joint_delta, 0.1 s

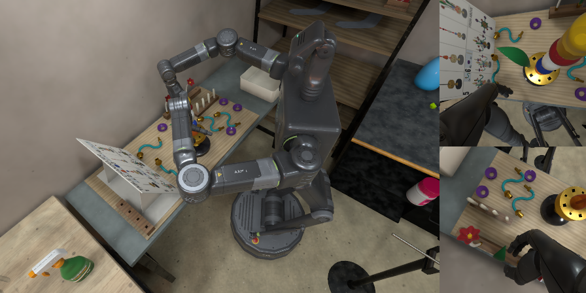R joints 100 28 -115 61 96 -83 -109, 591 -318 1026, 46 -56 -69, -61 36 -70, 25, tips 15 27 124, 23 66 125, 6 67 126, -10 40 66, -21 39 60. L joints 94 23 -88 96 97 -93 83, 387 26 1077, -64 -12 -76, -75 -13 65, 96, tips 15 12 123, 23 -106 124, 6 -106 125, -10 -40 66, -22 -39 60. Torso joints 373. Base. Camera 181 631 1876, 12 -58 -80, -99 -14 -4

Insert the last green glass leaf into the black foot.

R491527502504492511481500t500500500i500500500m500500500r500500500l501499499 L500501500500500500500500t500500500i500500500r500500500l500500500 B500500500
